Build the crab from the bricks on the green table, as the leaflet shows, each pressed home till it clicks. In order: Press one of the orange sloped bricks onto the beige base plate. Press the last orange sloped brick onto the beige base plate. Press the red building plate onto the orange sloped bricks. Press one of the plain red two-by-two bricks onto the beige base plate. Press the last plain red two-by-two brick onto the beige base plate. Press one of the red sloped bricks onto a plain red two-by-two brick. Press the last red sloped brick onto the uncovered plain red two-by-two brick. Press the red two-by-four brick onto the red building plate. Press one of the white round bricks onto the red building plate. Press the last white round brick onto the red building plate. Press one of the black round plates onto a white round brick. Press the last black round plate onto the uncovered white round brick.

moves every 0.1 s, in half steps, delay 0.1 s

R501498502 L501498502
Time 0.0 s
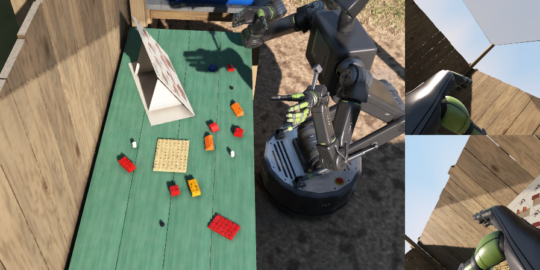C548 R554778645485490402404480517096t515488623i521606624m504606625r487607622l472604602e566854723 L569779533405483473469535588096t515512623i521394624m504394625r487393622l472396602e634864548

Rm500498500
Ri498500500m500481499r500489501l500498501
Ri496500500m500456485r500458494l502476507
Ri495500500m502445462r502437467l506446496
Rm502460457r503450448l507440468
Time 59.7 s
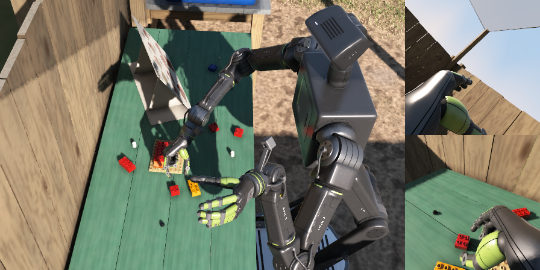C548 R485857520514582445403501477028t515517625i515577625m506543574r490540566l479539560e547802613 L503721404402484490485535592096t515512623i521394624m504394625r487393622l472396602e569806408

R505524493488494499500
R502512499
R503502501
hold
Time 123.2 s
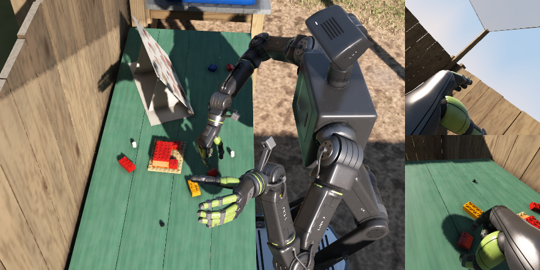C548 R519860541530588463422500437029t515516624i516578625m507544574r490540566l479539560e566797633 L503721405402484490485535592096t515512623i521394624m504394625r487393622l472396602e568806408

R499500507479500484500
R500502504485500487500
R503502501489500492500
hold
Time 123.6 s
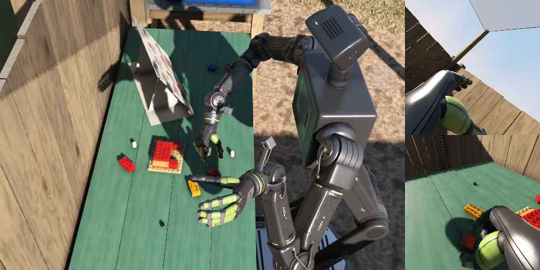C548 R518860541538580453422500437029t515516624i516578625m507544574r490540566l479539560e567799633 L502721405402484490485535592096t515512623i521394624m504394625r487393622l472396602e568806408

R503498501
hold
R503498501499500498500
hold
R502498499500500500500
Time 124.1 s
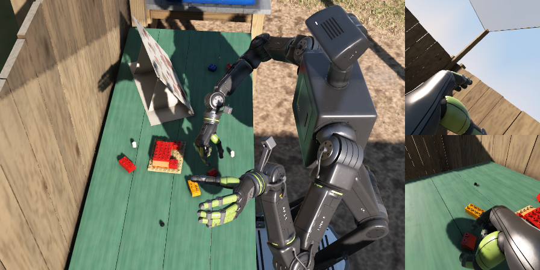C548 R519860541539579452422500437029t515516624i516578625m507544574r490540566l479539560e567799632 L503721405402484490485535592096t515512623i521394624m504394625r487393622l472396602e568806408

hold
hold
R497514490
R493528481
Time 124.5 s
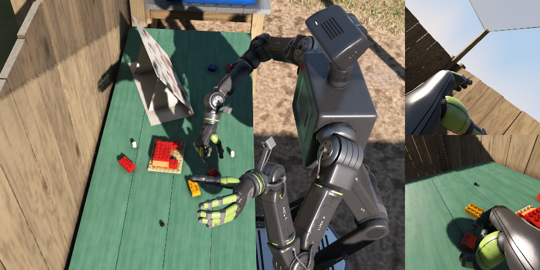C548 R518860541539579452422500437029t515516624i516578625m507544574r490540566l479539560e567800632 L503721405402484490485535592096t515512623i521394624m504394625r487393622l472396602e568806408

R492532479
R491528482t500499500
R497526488t500505500i500495500r500500499l500500499
R501522497t500502500i500497500r500501500l500501500
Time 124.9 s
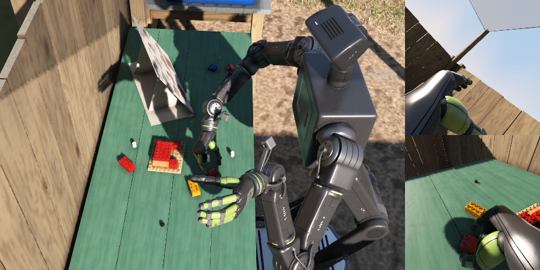C548 R516867537539579452422500437029t515516624i516578625m507544574r490540566l479539560e565805627 L502721405402484490485535592096t515512623i521394624m504394625r487393622l472396602e568806408

R501514502498500501500t500507499i500493499r500500499l500500499e498504496
R501508502t500499500i499500500r500500501l500500501
Rt500499500
Rt500498501
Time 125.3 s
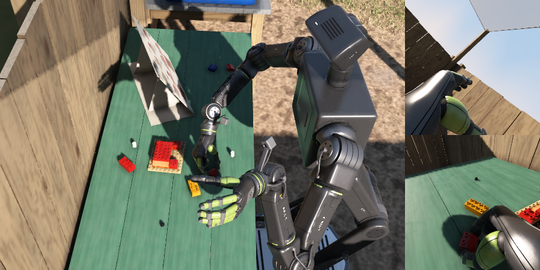C548 R516870536539578452422500437023t515520624i515573625m507544574r490540566l478539560e565805626 L503721405402484490485535592096t515512623i521394624m504394625r487393622l472396602e568806408

Rt500503500i500496500
Rt500504500
Rt500505500i500495500
Ri500496500
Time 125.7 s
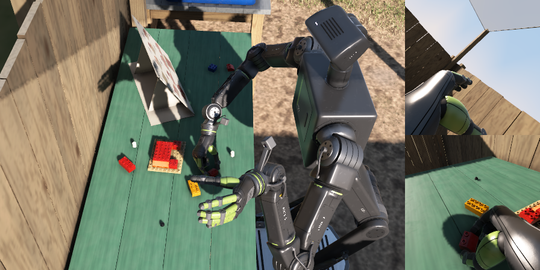C548 R516870536539578452422500437020t515522624i515571625m507544574r490540567l478539560e565805626 L503721405402484490485535592096t515512623i521394624m504394625r487393622l472396602e568806408

Rt500503500i500495500
Rt500503500i500495500
Rt500504499i501496499r500500499l501500499
Rt501512497i502489497m500500498r500500497l501500497
Rt501519495i503483494m500500497
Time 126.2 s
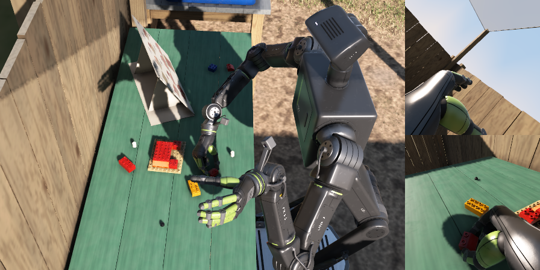C548 R516870536539578452422500437016t515525624i515567625m507544573r490540565l479539559e565805626 L503721405402484490485535592096t515512623i521394624m504394625r487393622l472396602e568806408

Rt501519495i502482494m500500497r500500497l501500497
Rt501519495i502481494m500500497r500500497l501500497
Rt502520495m500500497r500500497
Ri503482495m500500497r500500497l500500498
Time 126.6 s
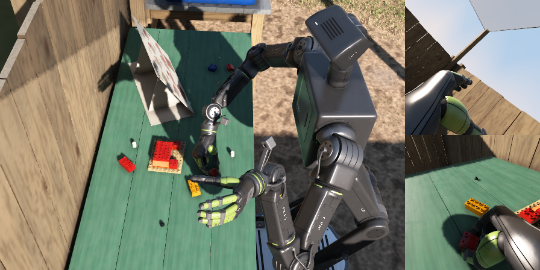C548 R516870536539578452422500437015t515525624i515566625m507544569r490540562l479539555e565805626 L503721405402484490485535592096t515512623i521394624m504394625r487393622l472396602e568806408

Rm500500497r500500497l500500498
hold
Ri503481494m500500497r500501497l500501498
R501488502
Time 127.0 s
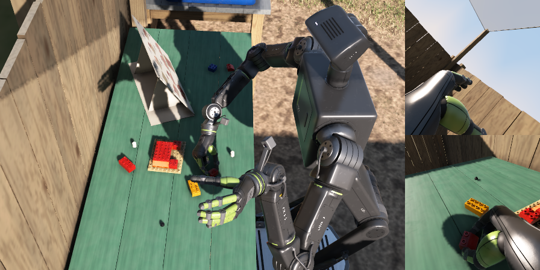C548 R516870536539578452422500437014t515526624i515567625m507544566r490540558l479540553e565805626 L503721405402484490485535592096t515512623i521394624m504394625r487393622l472396602e568806408

R501478502
R500462500t502518495m500501498r499501499l500501499
R502452499500502500500
R496452502501514502500
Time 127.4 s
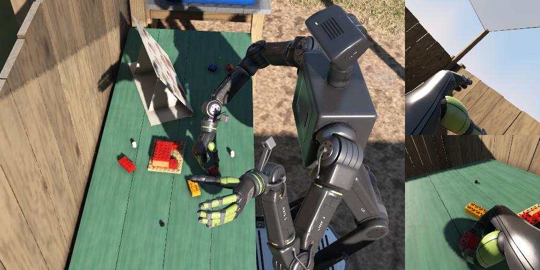C548 R516863536539579452422500437015t515526624i515567625m507545563r490541557l478541551e564802629 L503721405402484490485535592096t515512623i521394624m504394625r487393622l472396602e568806408

R494460505500526500500r500502499l500501499
R491470504500532500500
R491476504500534500500
R489482505500536500500
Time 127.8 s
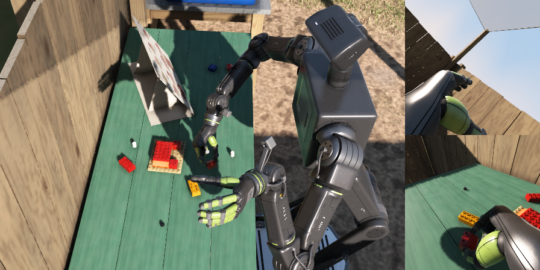C548 R514857537527579445410500456015t516526624i515567625m507545563r490543556l478542551e567798633 L503721405402484490485535592096t515512623i521394624m504394625r487393622l472396602e568806408

R488486503500538500500
R487488504500538500500
R485488505500538500500
R482490504500538500500
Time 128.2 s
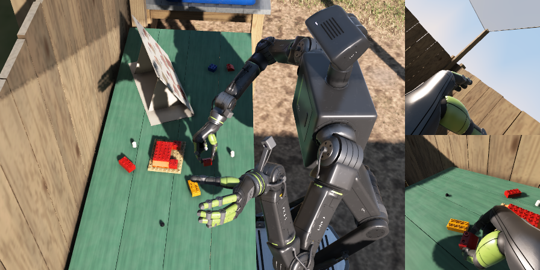C548 R510854538511579440402500482015t516526624i515567625m507545563r490543556l478542550e575805632 L503721405402484490485535592096t515512623i521394624m504394625r487393622l472396602e568806408

R482492504500538500500
R482494504501538502500
R482496504501538502500
R484496503500538500500
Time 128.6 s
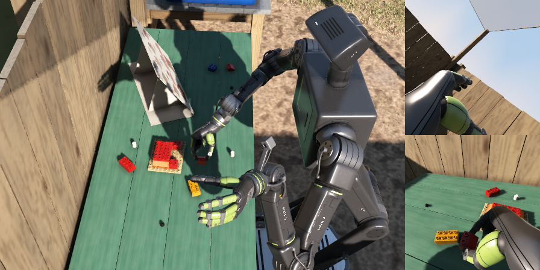C548 R505853539493579439401500511015t516526624i515567625m507545563r490543556l478542550e582815625 L502721405402484490485535592096t515512623i521394624m504394625r487393622l472396602e568806408

R485496505500538500500
R484496503501538502500
R483498502501538502500
R483498502500538500500
